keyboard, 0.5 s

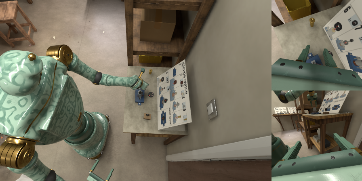R -190 1192 -24, 47 7 88, 87 -18 -46, 110. L 78 1036 529, 36 83 42, 76 0 -65, 46. Base. Camera 1939, 1 91 41, 100 -2 0

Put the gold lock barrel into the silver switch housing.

L> d42 f9 w97 i2 q10 l1
